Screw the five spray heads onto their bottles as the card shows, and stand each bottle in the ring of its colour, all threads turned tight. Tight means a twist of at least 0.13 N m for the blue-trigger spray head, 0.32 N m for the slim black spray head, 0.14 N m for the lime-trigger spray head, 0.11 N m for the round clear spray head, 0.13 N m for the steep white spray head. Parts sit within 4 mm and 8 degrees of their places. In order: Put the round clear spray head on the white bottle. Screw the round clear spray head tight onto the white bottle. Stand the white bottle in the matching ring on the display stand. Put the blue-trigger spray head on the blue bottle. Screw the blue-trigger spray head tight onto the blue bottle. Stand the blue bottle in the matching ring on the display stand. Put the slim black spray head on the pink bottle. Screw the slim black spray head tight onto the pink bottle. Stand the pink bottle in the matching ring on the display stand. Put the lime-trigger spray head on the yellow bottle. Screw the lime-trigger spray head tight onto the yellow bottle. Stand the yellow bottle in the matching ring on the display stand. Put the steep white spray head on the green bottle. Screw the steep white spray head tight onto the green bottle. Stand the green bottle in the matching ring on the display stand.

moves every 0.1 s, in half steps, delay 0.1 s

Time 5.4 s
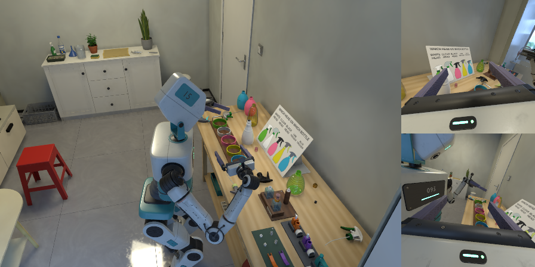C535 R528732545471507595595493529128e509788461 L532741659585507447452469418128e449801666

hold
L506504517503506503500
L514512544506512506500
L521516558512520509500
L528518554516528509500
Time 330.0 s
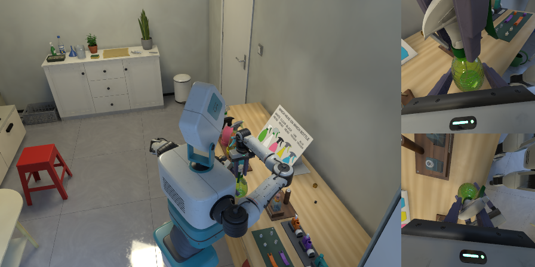C535 R546774542500600500404500471040e578711474 L550798539569560460449500414085e430753581

hold
hold
R502500499500500500492
hold
hold
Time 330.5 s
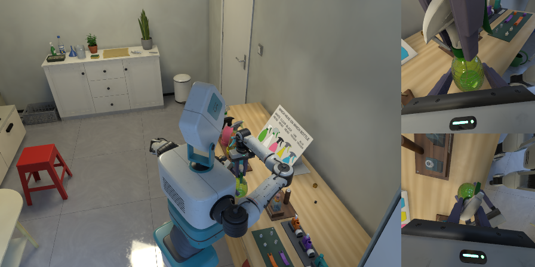C535 R546774542500600500404500471031e579711474 L550798539569560460449500414085e430753581

hold
R501500502500546500492
R501500502499592498500
R500500500499608498500
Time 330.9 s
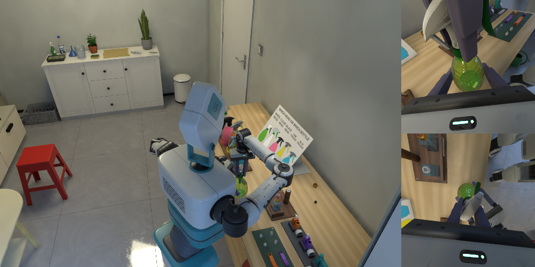C535 R546774542500600499400500495031e579711474 L550798539569560460449500414085e430753581

R500500500501608497500
R500500500502608499500
R501500502502608499500
R501500502501610497500
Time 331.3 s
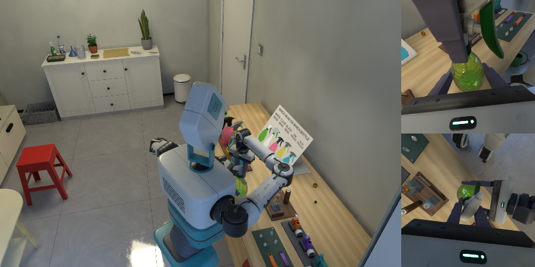C535 R546775542500600500427500569031e579710474 L550798539569560460449501414085e430753581

R501500502501610497500
R500500500501608497500
R502500499501608497500
R502500499501608497500
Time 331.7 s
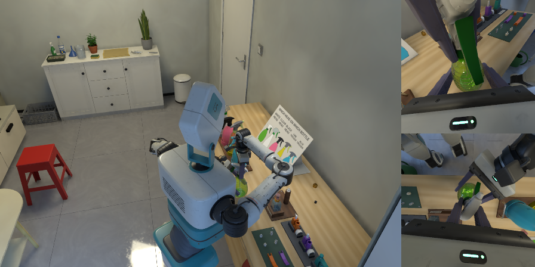C535 R546775542500600499501501600031e578709474 L550798539569560460449500414085e430753581

R503500501501610497500
R501500502501610497500
R501500502499608498500
R501500502499608498500
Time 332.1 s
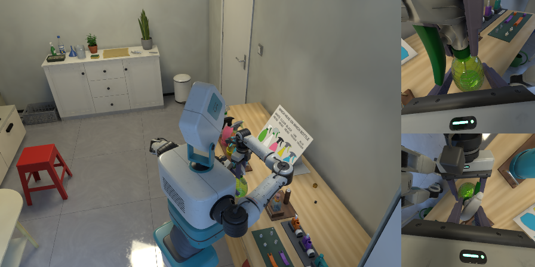C535 R546775542500600499574500568031e578709474 L550798539569560460449500414085e430753581

R503502501501610497500
R502502499501610497500
R503500501499610498500
R503500501499608498500e500502500
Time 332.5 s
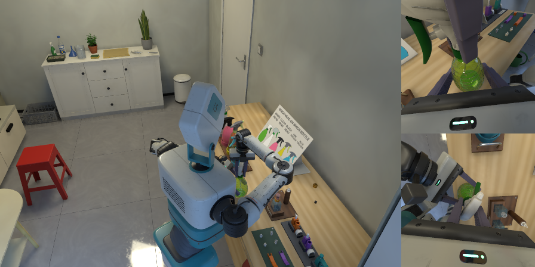C535 R546775542500600499600500492031e578708474 L550798539569560460450500414085e430753581

R503500501499608498500
R502502499499610498500
R503500501499610498500
R503500501499608498500
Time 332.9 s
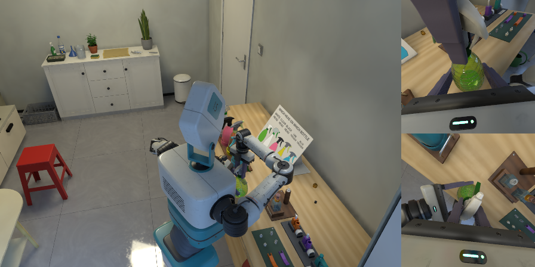C535 R546775542500600499562500422031e578708474 L550798539569560460450500414085e430753581

R503500501499608498500
R502500499499610498500
R502500499499606498500
R502500499499586498500
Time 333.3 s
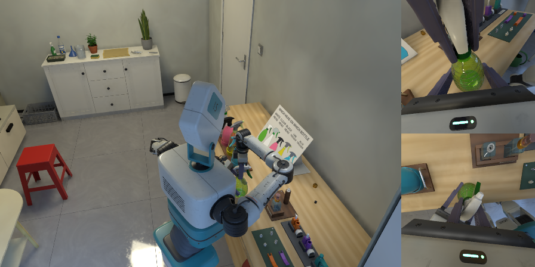C535 R546775542500600500486500401031e578706474 L550798539569560460449500414085e430753581

R502500499500566500500
R502500499500556500500
R503500501500550500500
R503500501500532500500
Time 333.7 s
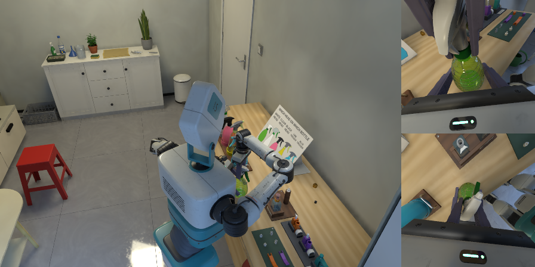C535 R546775542500600500441500419031e578705474 L550798539568560459449500414085e430753581

R501500502500514500500
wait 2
R501500502500504500510
R501500502500504500509
hold
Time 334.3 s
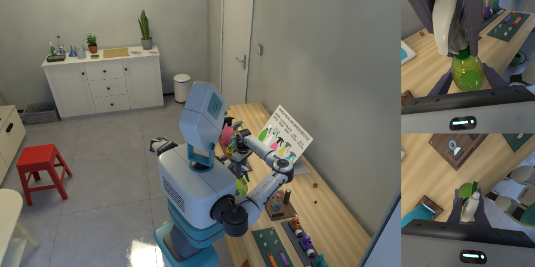C535 R546775542500600499434499425031e578705474 L550798539568560458448500415085e430753581

hold
hold
R498500501500500500500
R498500501500476500500
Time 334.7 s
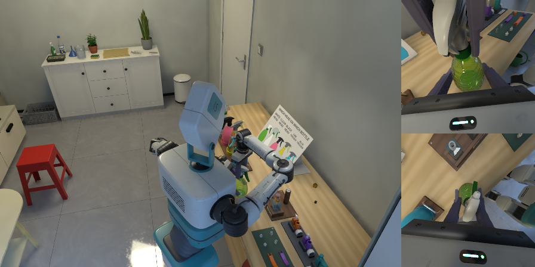C535 R546775542500600499433499426040e578705474 L550798539569560460449500414085e430753581

R500500500500434500500
R500502500500404500500
R500500500500394500500
R500500500500394500500
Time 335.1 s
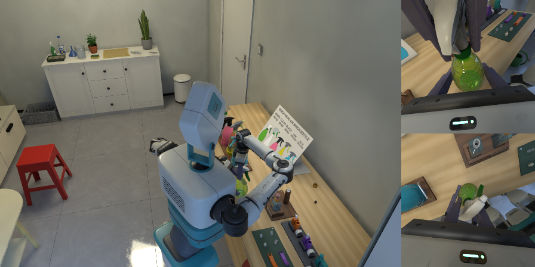C535 R546775542500600499480499402040e578706474 L550798539569560460449500414085e430753581

R500500500498394501500
R500500500498394501500
R500500500501394502500
R500502500501394502500
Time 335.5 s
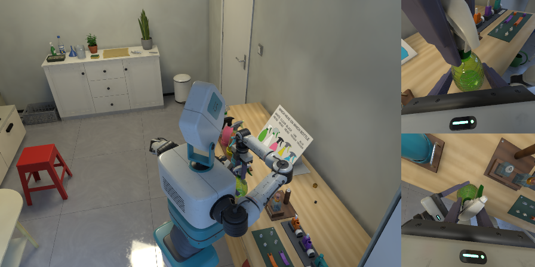C535 R546775542500600499556499417040e578707475 L550798539569560460449500414085e430753581

R500502500500394500500
R500500500500418500516
R500500500500460500500
hold
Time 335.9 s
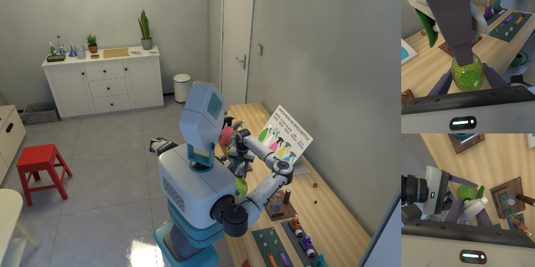C535 R546775542501600499595499469040e578708474 L550798539569560460449500414085e430753581

hold
hold
hold
R500484500
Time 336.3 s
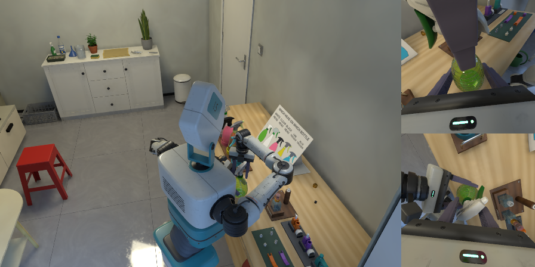C535 R546775542501600499596499470056e578708474 L550798539569560460449500414085e430753581

R500458500
R501434502
R500418500
R500422500
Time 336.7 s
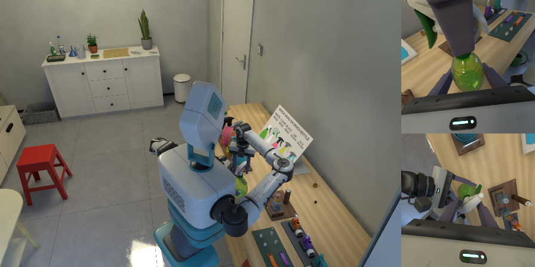C535 R546765542501600500595499470056e578704474 L550798539569560460449500414085e430753581

R500440500
R498462501
R500484500
hold
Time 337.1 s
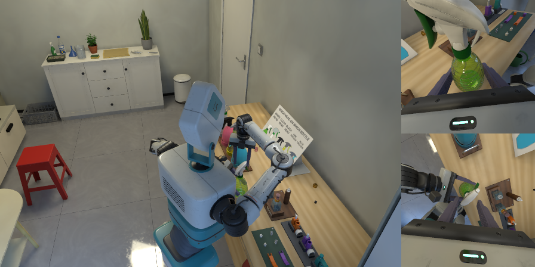C535 R546753542501600499595499470056e576697474 L550798539569560460449500414085e430753581

hold
hold
R500500466 L519480506500498500500
R502500429 L536456510500496500500
R505500407 L540436515500492500500
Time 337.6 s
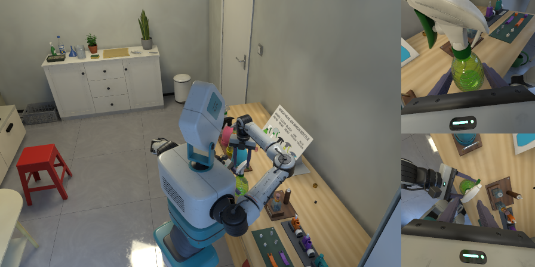C535 R546753537501600499595499470056e578696472 L553795540569560460450500413085e431753581

R503500401 L533428520500488500500
R500500413 L516432520499488498500
R500500434 L498446513499490498500
R500502464 L493470509
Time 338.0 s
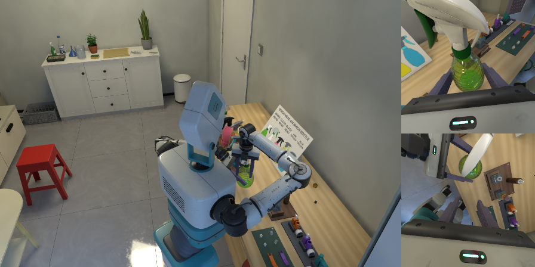C535 R547753518501600500595499470056e589696458 L558781544572560466457500410085e437752583

hold
L500500500500500500500
R500500500
hold
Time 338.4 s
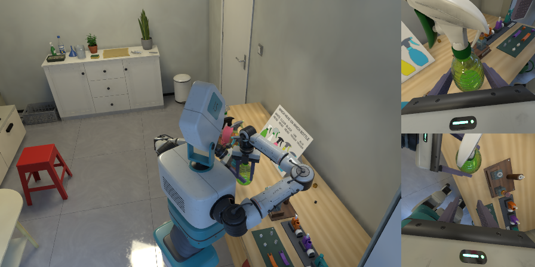C535 R547753515501600500595499470056e591697455 L557779544573560467459500409085e436750584

hold
B498500504
B495500512
B492500522
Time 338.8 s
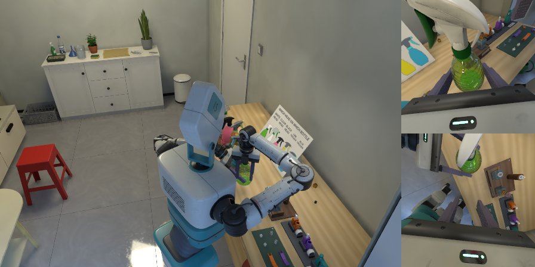C535 R546753515501600499596499471056e590697456 L556779545573560468459500409085e435751583

B489500531
L499500503 B486499539
R498500501 B483499547
B480499554
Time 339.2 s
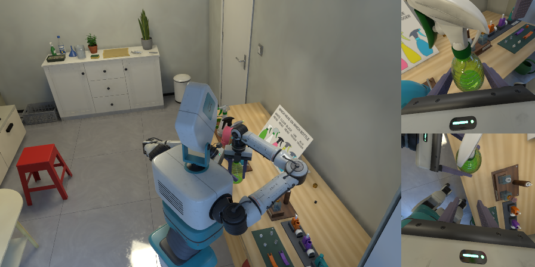C535 R536753518501600499598499481056e587697463 L543779549576560475469500405085e421750576

B478499560
R498500501500498500500 L497498499 B476499566
B474498571
B473498575
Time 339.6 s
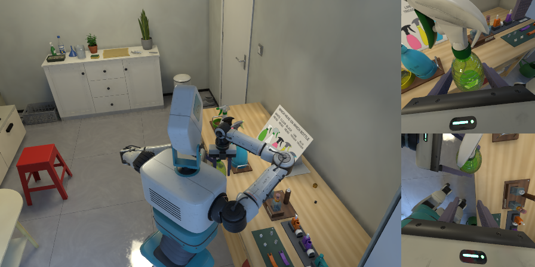C535 R516753522501600499600499501056e577697476 L517779553579560490488500401085e394750558

L500500500 B472498578
B471498580
L500500500500498500500 B470498581
B470498581
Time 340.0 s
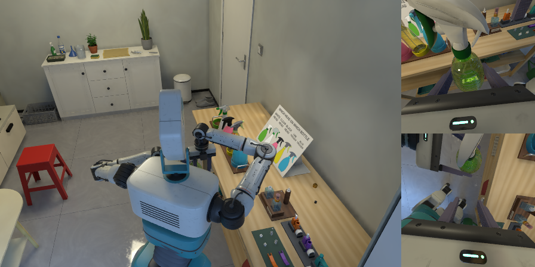C535 R491753520501600499597499525056e562697491 L485779551580560509512500401085e364750527

B471498580
B472498578
B473498575
B474498571
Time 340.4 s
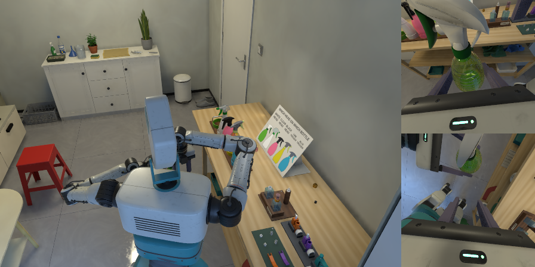C535 R467753513501600500588499547056e542697501 L454779541575560529536500407085e342750488

B476498566
B479498560
B481499554
B483500546
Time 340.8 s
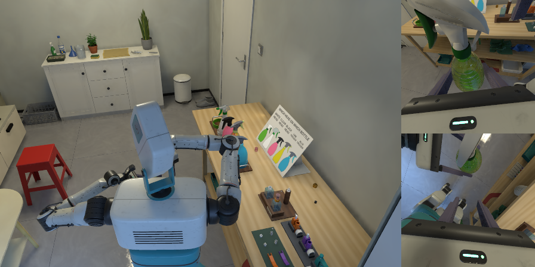C535 R450753503501600500577499563056e525697506 L431779528568560543554500416085e331750453

B486500538
L503500501 B489499530
R503500501 B492499522
B496500513
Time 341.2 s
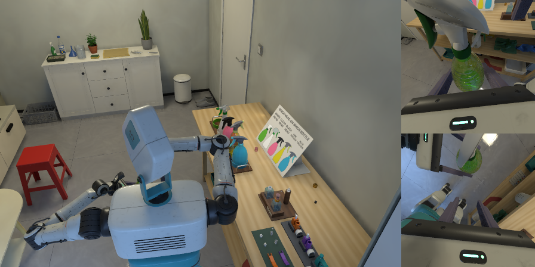C535 R441753496501600500570499572056e514697508 L420779519563560550562500422085e329750431

R503500501500502500500 L500500500500502500500
B505500501
R501500502 B512500501
L501502502 B521500503
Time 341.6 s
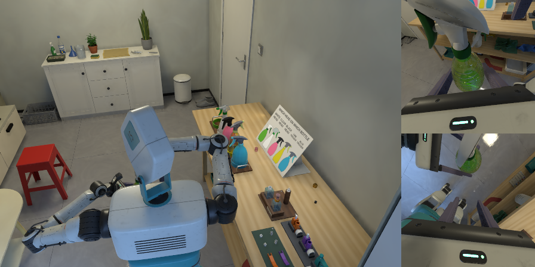C535 R440753496501600501569499572056e513697509 L418779519562560551563500422085e328750428

B528500505
B535500506
B542501507
B548501507
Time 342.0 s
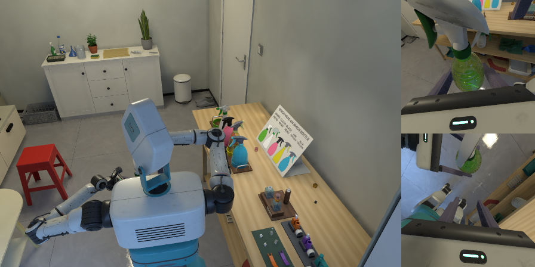C535 R437753509501600501568499573056e510697521 L415779531561560552564500423085e327750437

B553500508
B558500509
B562501510
B566501510
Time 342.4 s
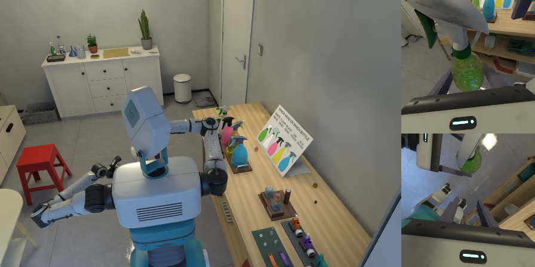C535 R430753532501600500566499575056e503697545 L408779554560560553566500425085e322750457

B568501511
B570501511
B571500511
B571500511
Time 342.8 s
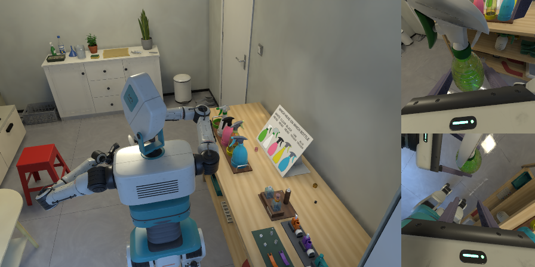C535 R421753561501600500564499577056e494697575 L398779582558560555569500427085e316750482

B570501511
B568501511
B565501511
B562501510
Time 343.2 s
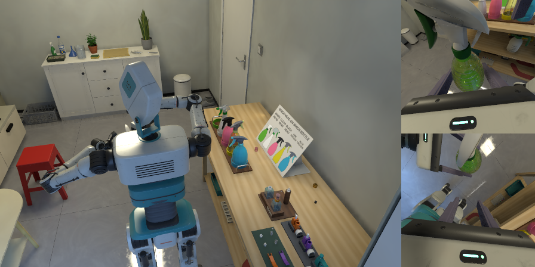C535 R411753590501600500561499579056e483697607 L387779610556560557571500430085e309750507

B558500509
B553500508
B547500507
B541500506
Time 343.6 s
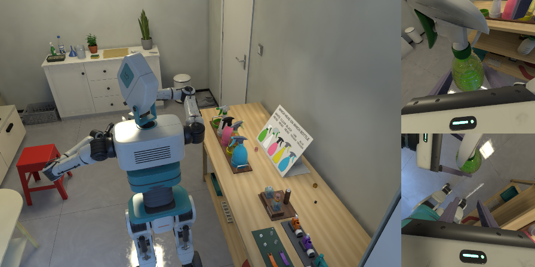C535 R403753614501600500559499581056e474697633 L378779633555560558573500431085e302750529

B534500506
B527501505
B520500503
B513500502
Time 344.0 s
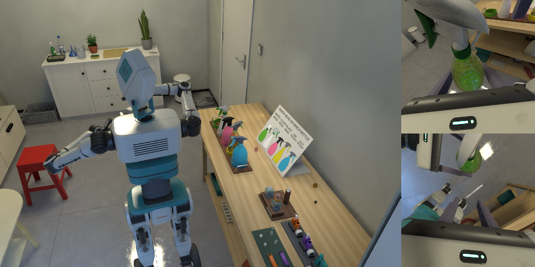C535 R397753627501600500558499582056e468697649 L372779646554560559574500433085e298750541

B506500500
B504500494
B508500484
B515500473
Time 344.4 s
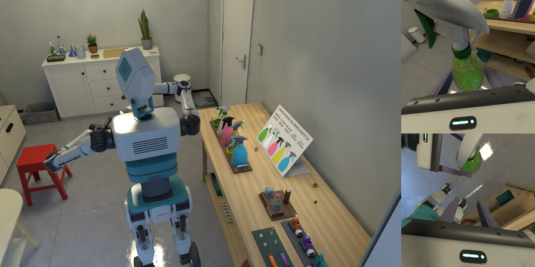C535 R397753629501600501559499581056e467697652 L373779649554560559573500432085e297751545

R501502504 B523499463
L501500504 B529499453
B534498444
R501500502 L503500501 B537498436
